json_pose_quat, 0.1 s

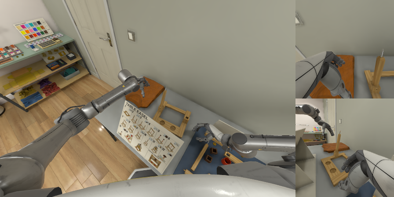R 344 -342 147, 12 54 -84, 99 1 15, 34, tips 14 25 134, 25 75 136, 7 76 135, -11 76 132. L 692 -57 214, -19 -37 -91, -95 30 8, 104, tips 9 10 133, 25 -112 135, 6 -113 135, -11 -113 131. Base. Camera 130 -11 824, 62 -6 -78, -11 -99 0
{"right": {"position": [0.344, -0.342, 0.147], "rotation": [0.148, -0.658, -0.697, -0.245], "gripper": 0.034, "thumb": [0.014, 0.025, 0.134], "index": [0.025, 0.075, 0.136], "middle": [0.007, 0.076, 0.135], "ring": [-0.011, 0.076, 0.132]}, "left": {"position": [0.692, -0.057, 0.214], "rotation": [0.189, 0.584, -0.784, 0.092], "gripper": 0.104, "thumb": [0.009, 0.010, 0.133], "index": [0.025, -0.112, 0.135], "middle": [0.006, -0.113, 0.135], "ring": [-0.011, -0.113, 0.131]}, "base": [0.000, 0.000, 0.000]}

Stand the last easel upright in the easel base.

{"right": {"position": [0.309, -0.369, 0.132], "rotation": [0.120, -0.595, -0.778, -0.165], "gripper": 0.035, "middle": [0.007, 0.075, 0.135]}, "left": {"rotation": [0.190, 0.583, -0.785, 0.091]}}
